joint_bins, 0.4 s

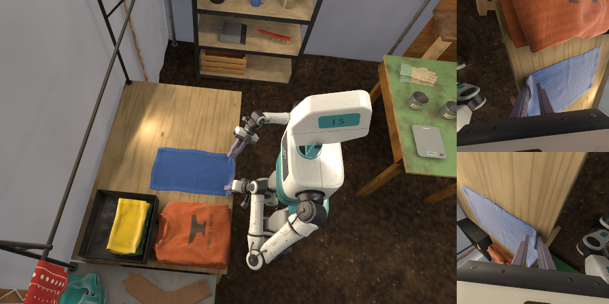R joints -18 27 0 141 -133 78 108, 357 -148 828, 45 52 -73, -86 2 -51, 22. L joints 38 33 -70 137 -157 93 168, 362 43 829, 47 -25 -85, 87 -2 49, 22. Torso joints 337. Base. Camera 417 586 2304, -2 -46 -89, -100 -6 6

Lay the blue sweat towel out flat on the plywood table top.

149 129 117 137 117 162 157 63 135 120 140 126 155 145 129 63 128 128 128 128
